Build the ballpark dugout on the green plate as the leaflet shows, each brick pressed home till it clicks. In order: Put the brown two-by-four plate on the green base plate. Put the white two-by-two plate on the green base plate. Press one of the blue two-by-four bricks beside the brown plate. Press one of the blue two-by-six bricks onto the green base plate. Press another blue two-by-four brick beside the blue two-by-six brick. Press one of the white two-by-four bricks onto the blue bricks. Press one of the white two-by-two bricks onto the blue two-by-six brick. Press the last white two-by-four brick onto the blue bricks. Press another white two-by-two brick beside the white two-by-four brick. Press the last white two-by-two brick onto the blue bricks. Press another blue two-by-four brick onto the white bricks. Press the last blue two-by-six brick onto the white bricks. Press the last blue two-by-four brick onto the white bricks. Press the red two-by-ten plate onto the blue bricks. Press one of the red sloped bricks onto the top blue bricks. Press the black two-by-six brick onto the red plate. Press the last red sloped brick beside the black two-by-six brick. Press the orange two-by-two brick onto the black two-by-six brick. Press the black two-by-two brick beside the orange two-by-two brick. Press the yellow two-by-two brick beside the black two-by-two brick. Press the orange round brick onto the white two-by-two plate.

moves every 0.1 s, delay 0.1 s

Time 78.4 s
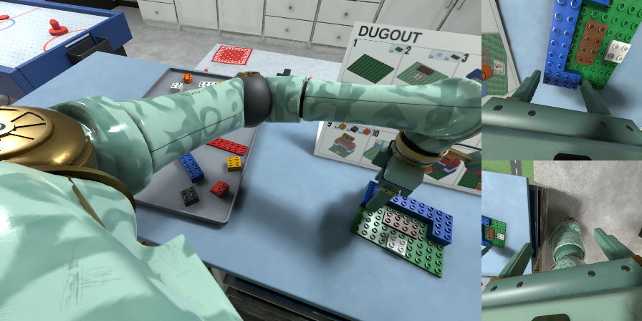C551 R589539201499600500503500400110e596516137 L571603311500600500445500417072e503559333 E550551

L482495508500501500474
L470498514
L460498519500501500500
L451497524500502500500e452502523
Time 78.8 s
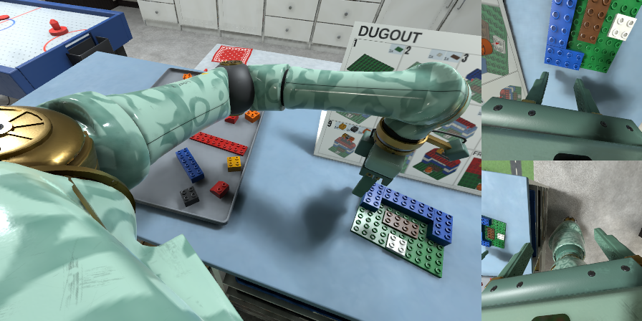C551 R589539201499600500503500400110e596516137 L561600316500600500444500417046e496557339 E550551

L444496528e444501522
L442496531500502501500e440497518
L442496533e437494514
L442496534500502501500e437493508
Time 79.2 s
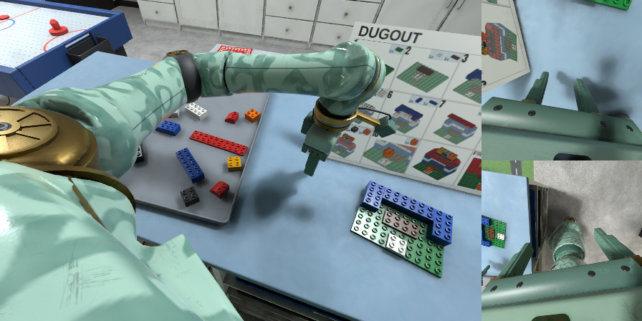C551 R589539202499600500503500400110e596516137 L537599328501600500442501419046e472557348 E550551

L443497535e438493502
L444499536500502502500
L444500537
L445501539500502501500
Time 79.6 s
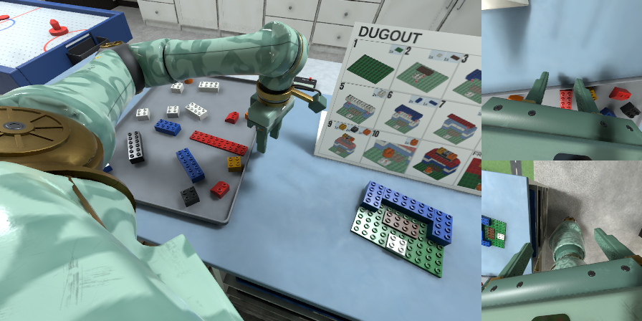C551 R589539202499600500503500400110e596516137 L513598344500600500440500420046e444554349 E550551

L446503540
L448504541500502500500
L449504542
L451503543500502501500
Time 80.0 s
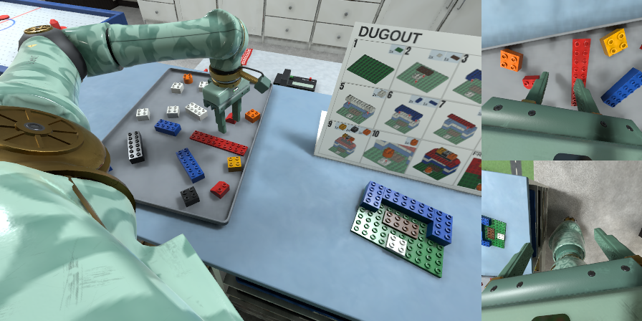C551 R589539202499600500503500400110e596516137 L489600362501600500437500422046e421545343 E550551

L454502541
L462502535501501500500
L470501529501501500500
L479500520
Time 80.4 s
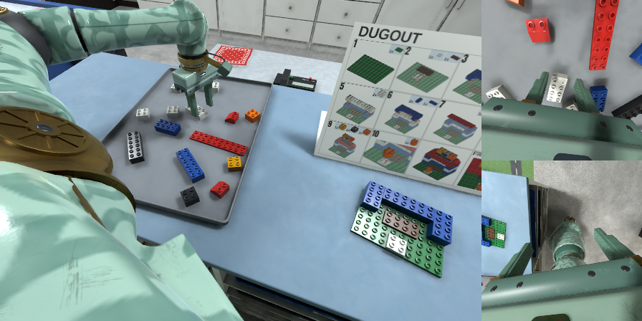C551 R589539202499600500503500400110e596516137 L471601379500600500436500423046e412537338 E550551

L488500512
L495500505
hold
hold
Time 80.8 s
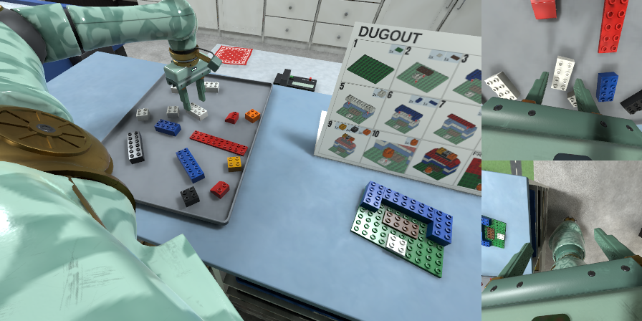C551 R589539202499600500503500400110e596516137 L466601384500600500436500423046e411536338 E550551

L500500500500501500500
L500503500
L499509499
L499514499
L500512500
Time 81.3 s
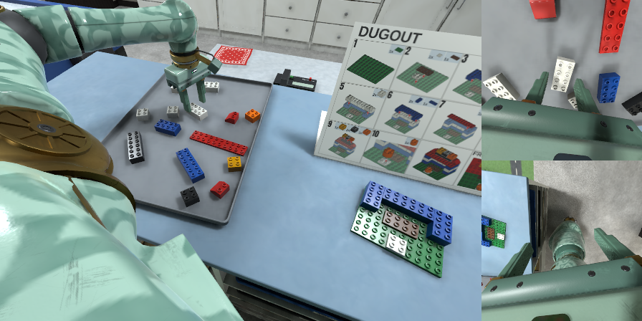C551 R589539202499600500503500400110e596516137 L466603384500600500435500424046e411537338 E550551

L500508500
L500505499
L500502499500500500460
L500500500500500500460
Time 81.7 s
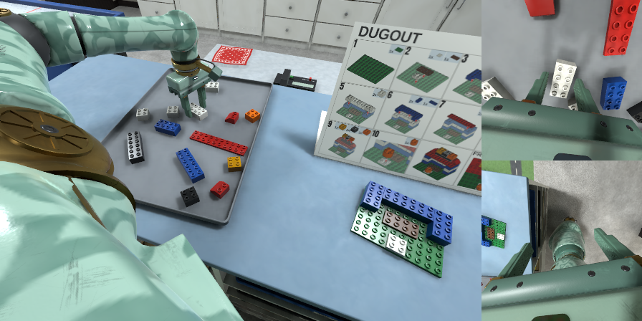C551 R589539202499600500503500400110e596516137 L466607384500600500435500424046e411538338 E550551

L500500500500500500460
L500499499500500500490
L499499499500500500490
L499499500500500500490
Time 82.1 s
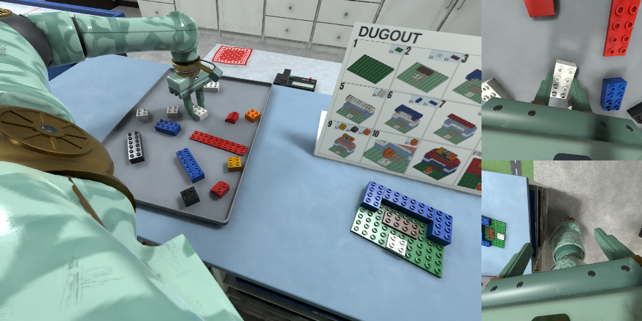C551 R589539202499600500503500400110e596516137 L466607384500600500435500424030e412538338 E550551

hold
L502497499
L504494497
L512488492
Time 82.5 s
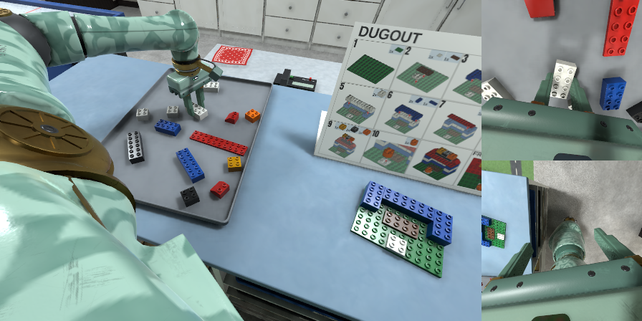C551 R589539202499600500503500400110e596516137 L467606383500600500435500424030e412538338 E550551

L521484486500499500500
L531484479
L540486473500499500500
L547489469500498500500
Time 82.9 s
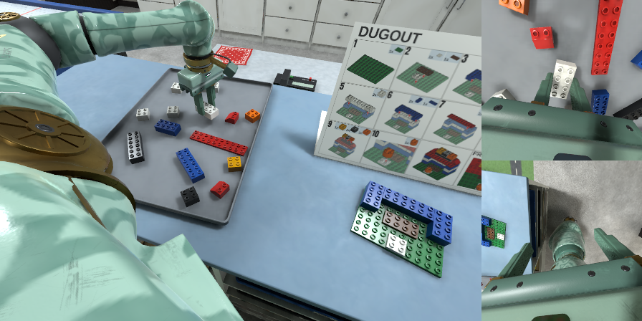C551 R589539202499600500503500400110e596516137 L478600376500600500436500423030e414540340 E550551

L551493467
L553496466500499500500e538520515
L553497465499498500500e543516514
L553496465
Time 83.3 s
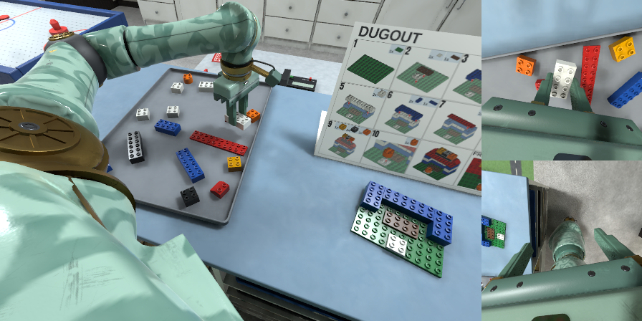C551 R589539202499600500503500400110e596516137 L500597361499600500438500422030e428549346 E550551

L553496465500499499500
L553497466500498499500
L553498466
L553499465500499499500
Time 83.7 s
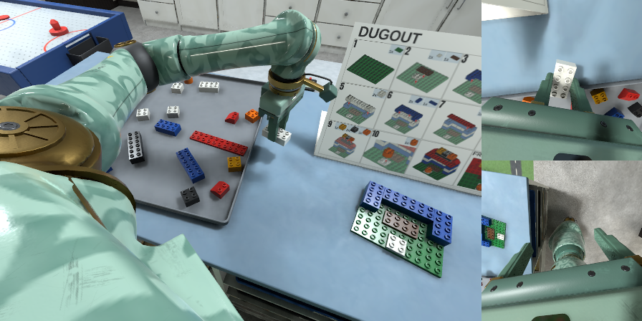C551 R589539202499600500503500400110e596516137 L524596346499600500440500420030e450554350 E550551

L552500465500498499500
L552501466
L553502466500499499500e556504485
L553502465500498499500e555505479
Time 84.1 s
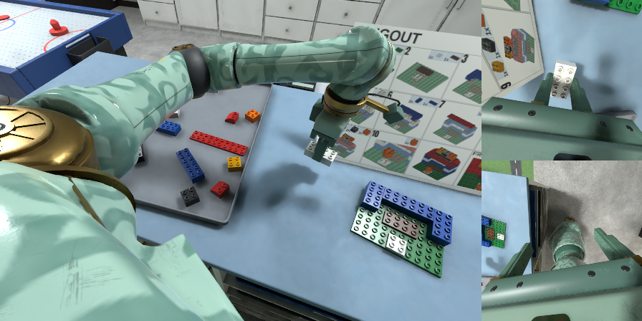C551 R589539202499600500503500400110e596516137 L548596331499600500441500419030e475554348 E550551

L552503465
L552503466500499499500
L553504466500498499500
L552503466
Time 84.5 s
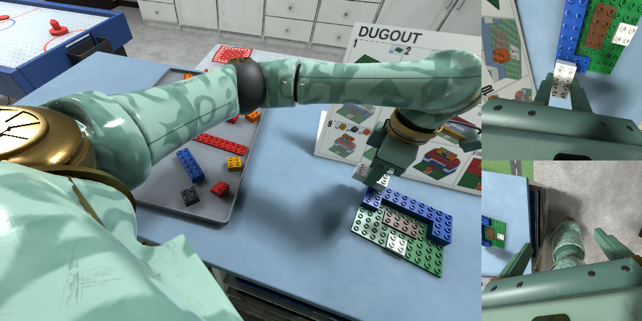C551 R589539202499600500503500400110e596516137 L571598315498600500443499418030e500554337 E550551

L549502468500499498500
L542501473500499498500
L533501479
L523501486
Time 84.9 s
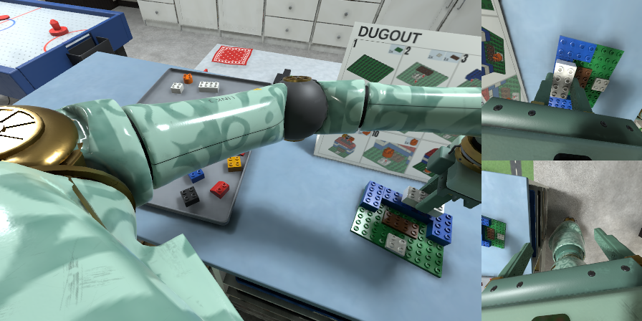C551 R589539202499600500503500400110e596516137 L591599302499600500444499417030e520552318 E550551

L514501492500499499500
L506501497
hold
hold
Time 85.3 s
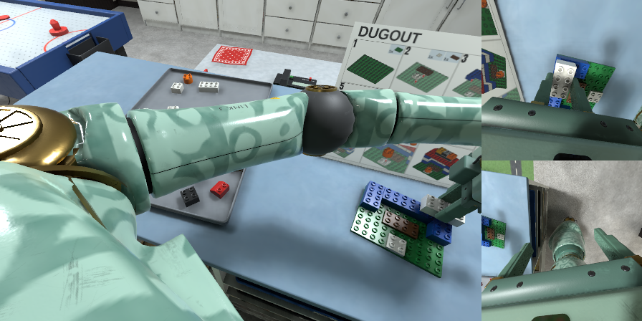C551 R589539202499600500503500400110e596516137 L597599299500600500445500416030e525550309 E550551

hold
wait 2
L500501501
L501503501
L500504500
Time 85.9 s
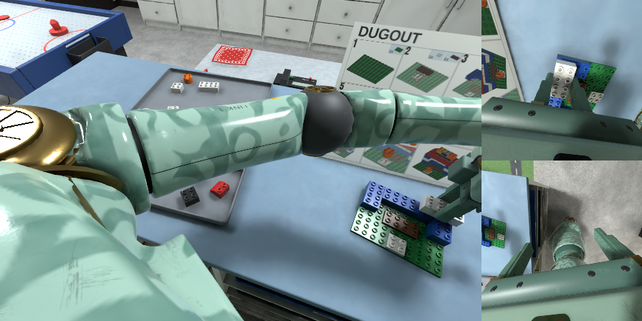C551 R589539202499600500503500400110e596516137 L597600299500600500445500416030e525550309 E550551

L499504499
L499504499
L500504500
L500506500
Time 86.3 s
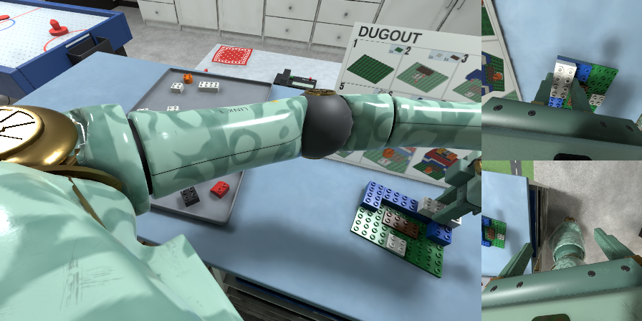C551 R589539202499600500503500400110e596516137 L597601299500600500445500416030e525551308 E550551

L500509500
L500512500499500500500
L500514500
L500512500
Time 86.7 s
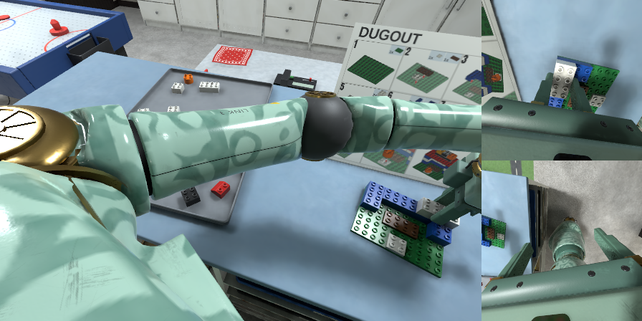C551 R589539202499600500503500400110e596516138 L597602299500600500445500416030e526552308 E550551

hold
hold
L500506500500500500500
L500500500500500500510
L500499500
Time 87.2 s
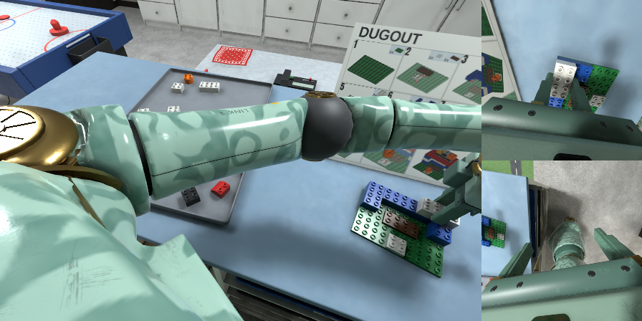C551 R589539202499600500503500400110e596516137 L597602299500600500445500416030e526552308 E550551

hold
hold
hold
hold
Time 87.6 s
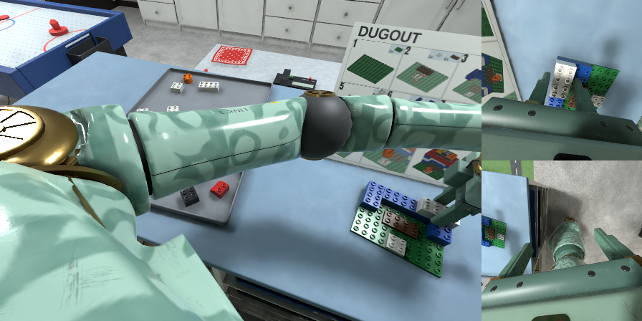C551 R589539202499600500503500400110e596516137 L597602299500600500445500416040e525552308 E550551

L499498500
L499492500
L499487500
L495487502
L488489505500499500500
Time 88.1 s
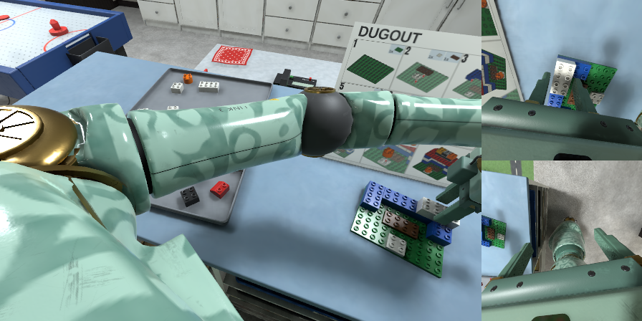C551 R589539202499600500503500400110e596516137 L597599299500600500445500416040e525550309 E550551

L478493510500498500500
L467497514500498500505
L455499520500497501500
L446499525499496501500
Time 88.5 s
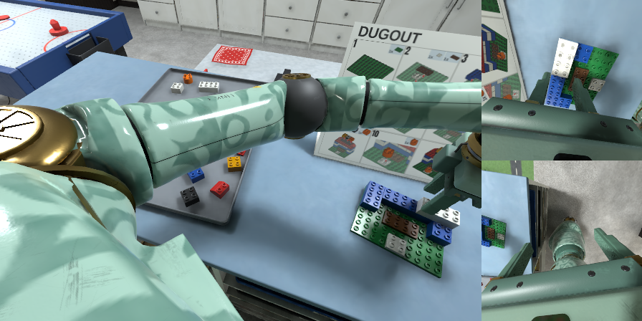C551 R589539202499600500503500400110e596516137 L588596303501600501447501415046e518551320 E550551

L442499528499496501500e450506543
L440499530499496501500
L441499531499496501500
L442498532500496502500
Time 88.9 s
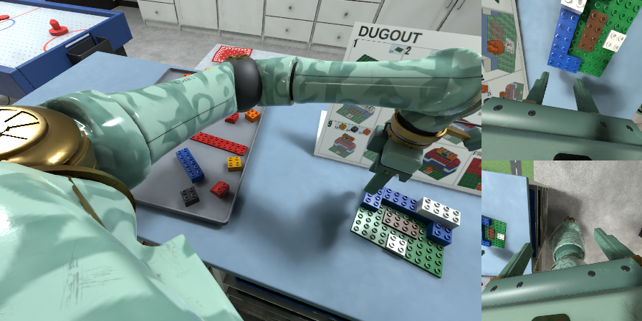C551 R589539201499600500503500400110e596516137 L563595315501600500452501412045e496554340 E550551

L442499534500496502500e442498521
L443500535499496501500e439500516
L444500536499496501500e439498510
L444501537500496501500
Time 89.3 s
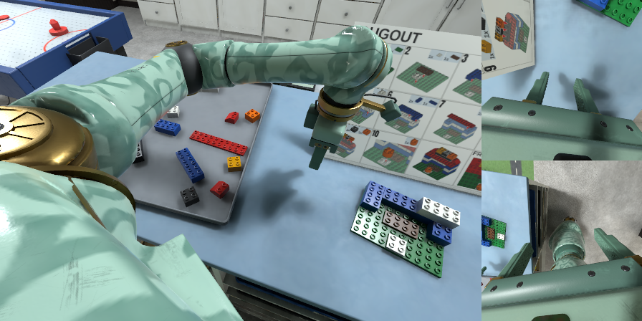C551 R589539201499600500503500400110e596516137 L538595330501600500458501409045e469553350 E550551

L444502538500495501500
L445503539500495501500
L447503540500496501500
L448503541500496501500
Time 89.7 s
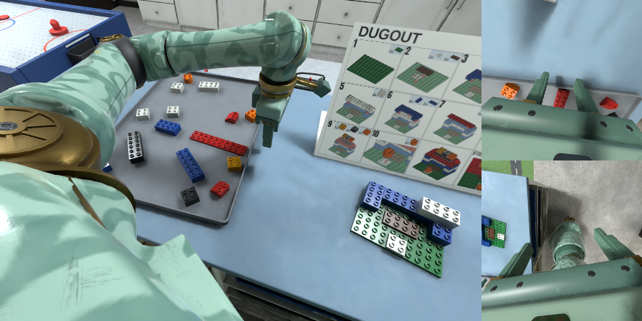C551 R589539202499600500503500400110e596516137 L514596347501600500464500407045e442551350 E550551

L449504542500496501500
L450504543500496501500
L451504544501496500500
L452505544501496500500
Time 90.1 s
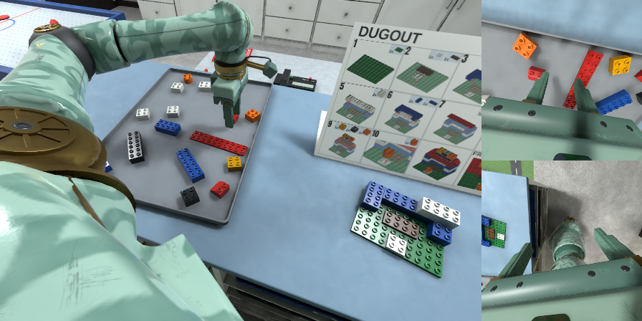C551 R589539202499600500503500400110e596516137 L492598366500600499470499405045e423544344 E550551

L453504545501495500500
L454503547501495500500
L455503548500496501500
L456503548500496501500
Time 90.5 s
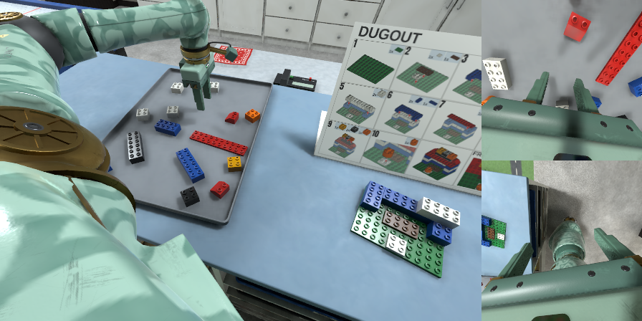C551 R589539202499600500503500400110e596516137 L471599386501600500476500403045e414539340 E550551

L460502546501496500500
L464501542501496500500
L472501534
L480501526501498501500
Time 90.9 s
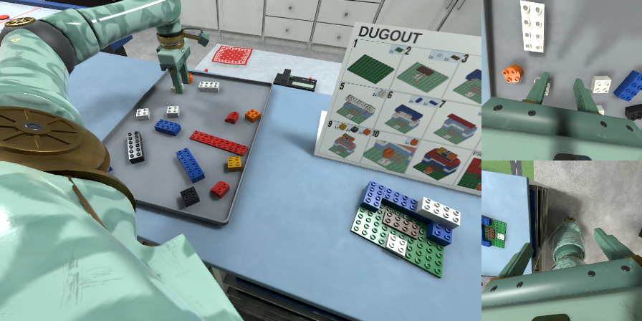C551 R589539202499600500503500400110e596516137 L453600406501600499482499402045e419543343 E550551

L489501515
L496500507
hold
hold
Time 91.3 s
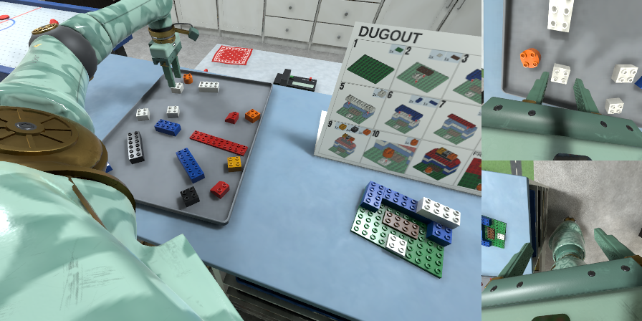C551 R589539202499600500503500400110e596516137 L446601414500600500484500401045e425545345 E550551

hold
hold
L500501500
L500503500
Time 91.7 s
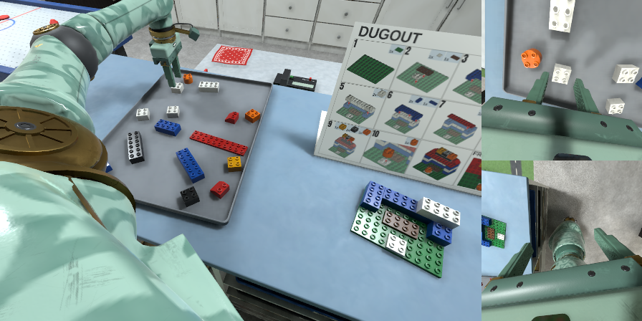C551 R589539202499600500503500400110e596516137 L447601414500600500484500401045e425545345 E550551

L500508500
L500513500
L500513500
L500509500
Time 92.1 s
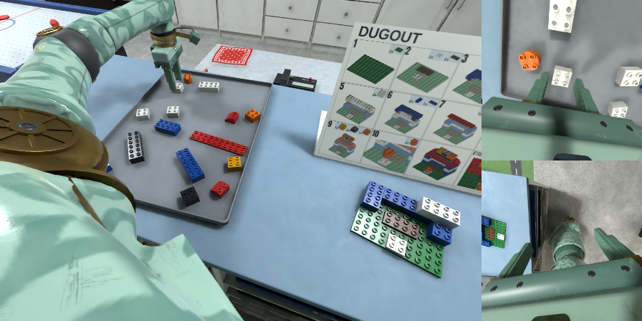C551 R589539202499600500503500400110e596516137 L447604414500600500484500401045e425547345 E550551

L500504500
L500502499500500500460
L500500499500500500460
L499499500500500500460
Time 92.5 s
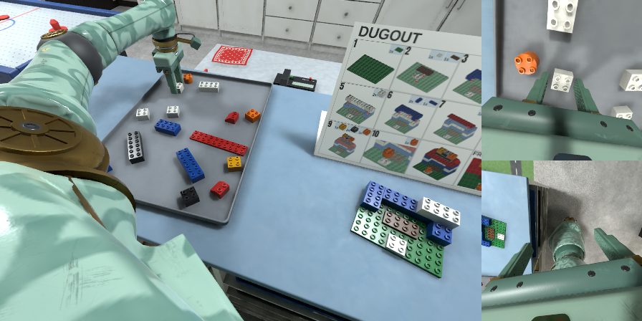C551 R589539202499600500503500400110e596516137 L447607414500600500484500401045e426547345 E550551

hold
L500500500
hold
L500500499500500500490
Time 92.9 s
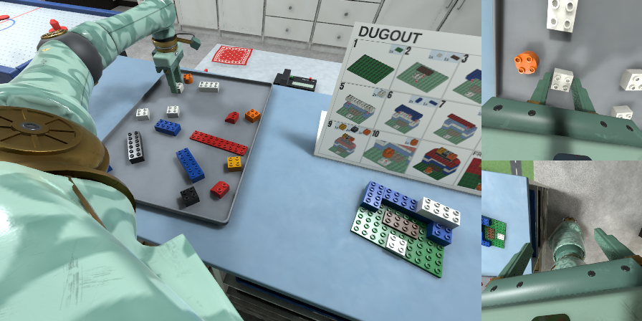C551 R589539202499600500503500400110e596516137 L447607414500600500484500401030e426547345 E550551

L500500499500500500490
L500500500500500500490
hold
L500499499
L503496496
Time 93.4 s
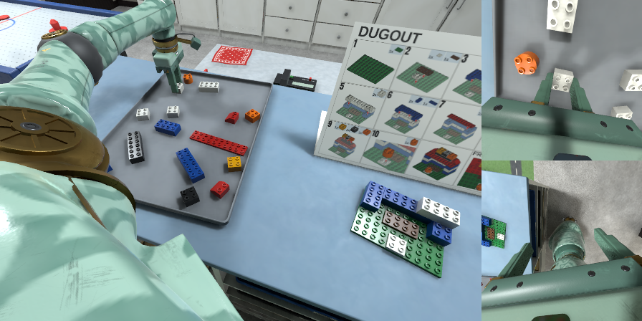C551 R589539202499600500503500400110e596516137 L447607414500600500484500401030e426548345 E550551

L506491491
L513484482500501500500
L521480473500502499500
L529484463500504499500
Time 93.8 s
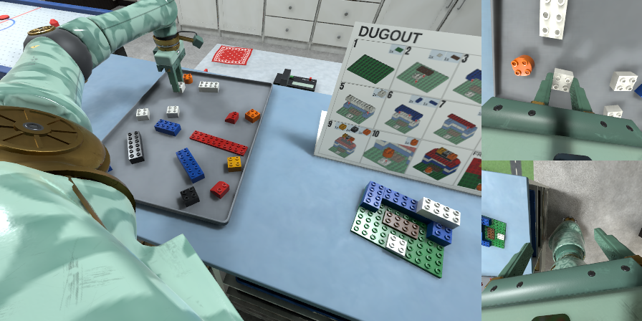C551 R589539202499600500503500400110e596516137 L450604410499600500483500401030e421545343 E550551

L536489455499504500500
L541493451498504500500
L543495451499505499500
L545495452499505499500
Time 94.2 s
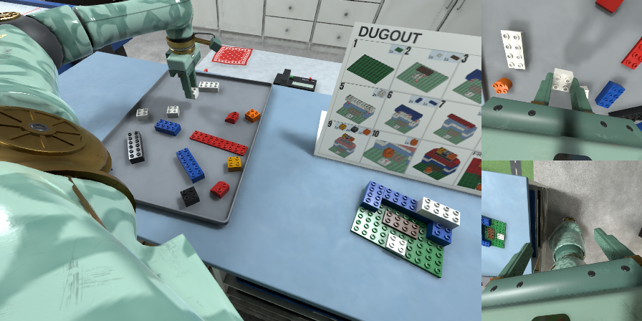C551 R589539202499600500503500400110e596516137 L465598392499600501478501402030e414539340 E550551

L546494452499504500500
L547494454499504500500
L548494455499505499500e524513512
L549494456499505499500e532514514
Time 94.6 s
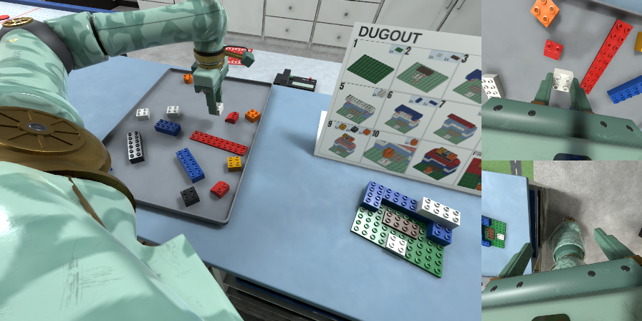C551 R589539202499600500503500400110e596516137 L485596371499600501471501404030e418543342 E550551

L550494457499504500500e540516515
L551495458499504500500
L552495459500505500500
L553496460500505500500
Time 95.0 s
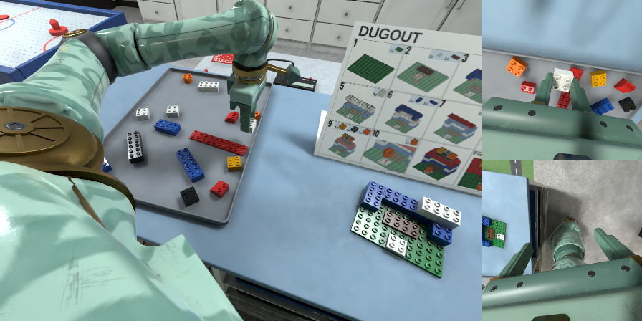C551 R589539201499600500503500400110e596516137 L507594352500600500465500406030e435549348 E550551

L553497461500504499500
L554498463500504499500
L554499464500505499500
L555500466499505499500
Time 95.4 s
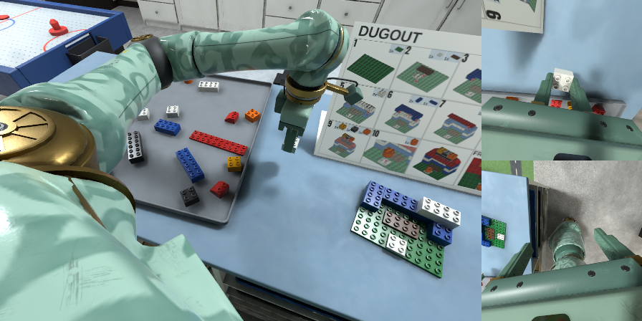C551 R589539201499600500503500400110e596516137 L531593335499600500459500409030e462551351 E550551

L556501467499504499500e560506483
L557501469500504499500e559506476
L558502470500504499500e556504471
L557502471500504498500e553503467
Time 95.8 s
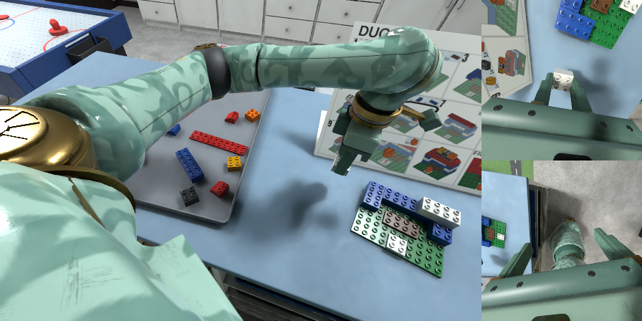C551 R589539201499600500503500400110e596516137 L555593320499600500452499412030e489553343 E550551

L554502474500504498500e549502464
L547501479500504499500e540500465
L538501485500503499500e531499469
L525501491500502498500e520500478
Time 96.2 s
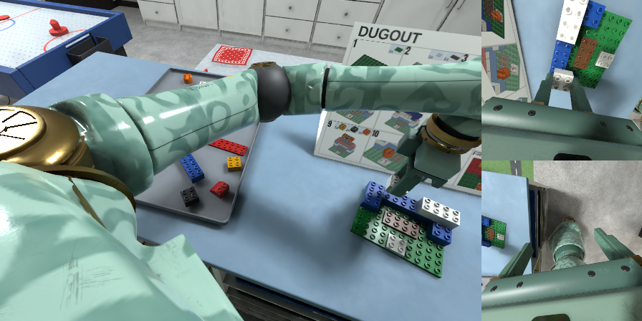C551 R589539202499600500503500400110e596516137 L579594308498600500447499415030e511553328 E550551

L514501495e510501488
L506501498
hold
hold
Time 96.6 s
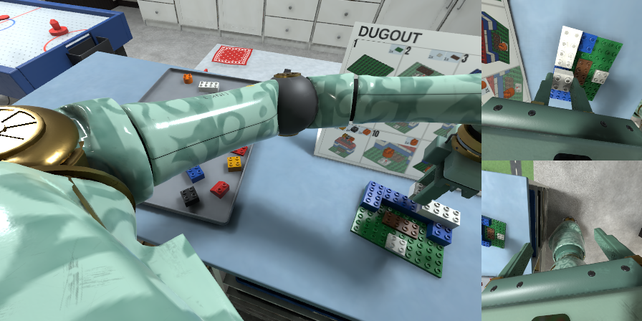C551 R589539201499600500503500400110e596516137 L587594305500600500446500416030e517552321 E550551

hold
hold
L499503501500501500500
L498507501
L498510501
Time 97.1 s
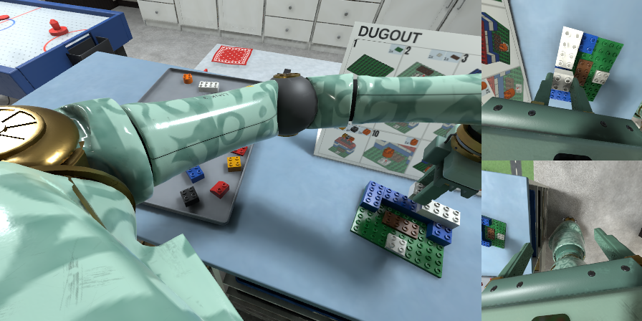C551 R589539201499600500503500400110e596516137 L587595305500600500445500417030e517553321 E550551

L499511501
L500509500
L501507499
L501505499501501500500
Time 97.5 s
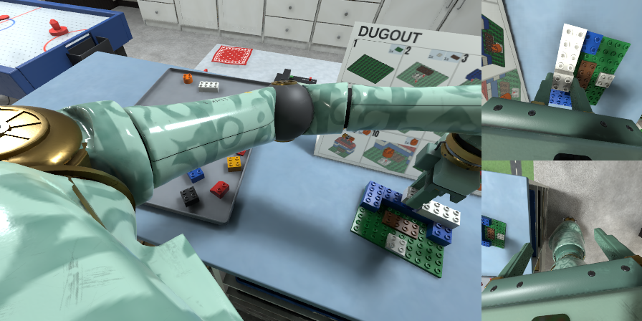C551 R589539201499600500503500400110e596516137 L586600306500600500445500417030e516556321 E550551

L500504499
L499505500500500500500
L499507500
L499509500
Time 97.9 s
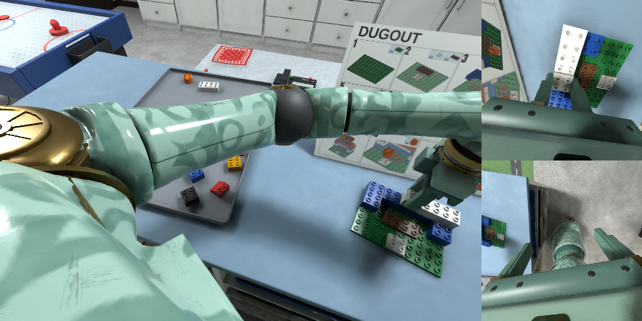C551 R589539202499600500503500400110e596516137 L587601306500600500444500417030e517557320 E550551

L499509500
L499508500
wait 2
L500504500
L500500500500500500510
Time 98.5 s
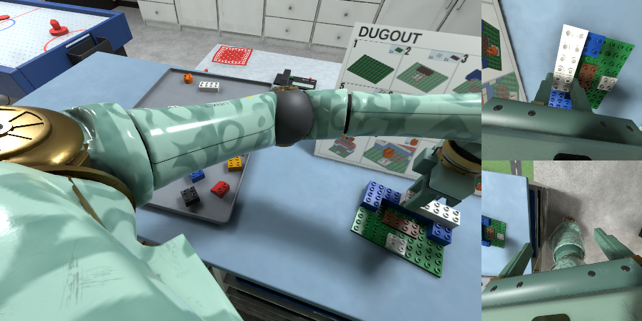C551 R589539202499600500503500400110e596516137 L587602306500600500444500417030e517557320 E550551

L500499500
hold
hold
hold
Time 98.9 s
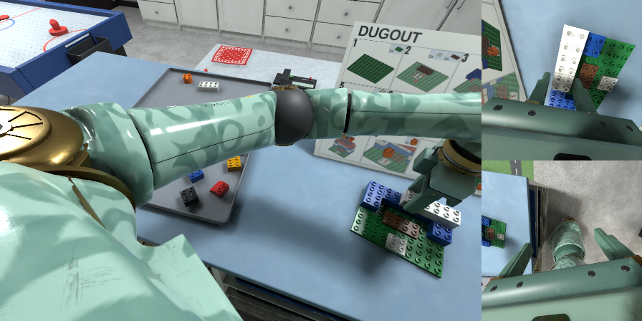C551 R589539201499600500503500400110e596516137 L587602306500600500444500417040e516557320 E550551

hold
L499498500
L499492500
L498487500
L493487501500499500500
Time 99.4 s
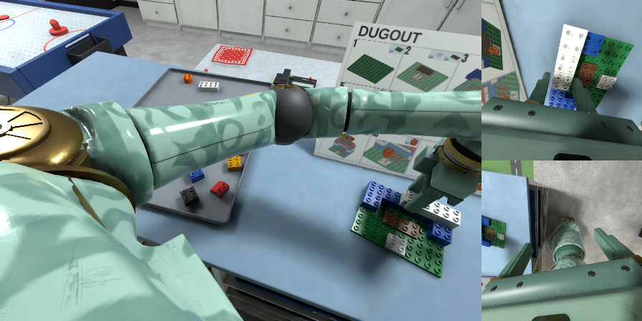C551 R589539201499600500503500400110e596516137 L587600306500600500444500417040e517556320 E550551

L486489504500498500500
L475493509500497500500
L463497513500497500506
L451498518499496501500
